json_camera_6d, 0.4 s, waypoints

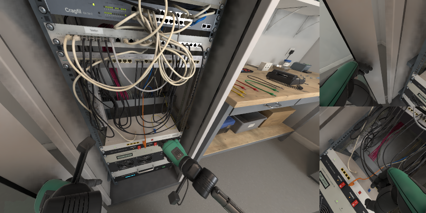R 10 202 506, -33 26 91, -51 -86 6, 17, tips 15 24 124, 15 69 125, 6 43 75, -10 40 66, -21 39 59. L -249 233 324, -8 46 88, 100 1 9, 96, tips 15 12 123, 21 -106 124, 4 -106 125, -13 -107 122, -28 -104 102. Camera 1169, 9 -80 -60
{"right": {"position": [0.010, 0.202, 0.506], "rotation": [-0.795, 0.439, -0.418, -0.508, -0.859, 0.065], "gripper": 0.017, "thumb": [0.015, 0.024, 0.124], "index": [0.015, 0.069, 0.125], "middle": [0.006, 0.043, 0.075], "ring": [-0.010, 0.040, 0.066], "little": [-0.021, 0.039, 0.059]}, "left": {"position": [-0.249, 0.233, 0.324], "rotation": [-0.032, -0.886, 0.463, 0.996, 0.010, 0.087], "gripper": 0.096, "thumb": [0.015, 0.012, 0.123], "index": [0.021, -0.106, 0.124], "middle": [0.004, -0.106, 0.125], "ring": [-0.013, -0.107, 0.122], "little": [-0.028, -0.104, 0.102]}}

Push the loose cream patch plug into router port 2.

{"right": {"position": [-0.044, 0.210, 0.502], "rotation": [-0.561, 0.793, -0.239, -0.800, -0.593, -0.091], "gripper": 0.017, "thumb": [0.015, 0.024, 0.124], "index": [0.015, 0.069, 0.126], "middle": [0.006, 0.043, 0.075], "ring": [-0.010, 0.040, 0.066], "little": [-0.021, 0.039, 0.059]}, "left": {"position": [-0.248, 0.233, 0.324], "rotation": [-0.032, -0.886, 0.463, 0.996, 0.010, 0.087], "gripper": 0.096, "thumb": [0.015, 0.012, 0.123], "index": [0.021, -0.106, 0.124], "middle": [0.004, -0.106, 0.125], "ring": [-0.013, -0.107, 0.122], "little": [-0.028, -0.104, 0.102]}}
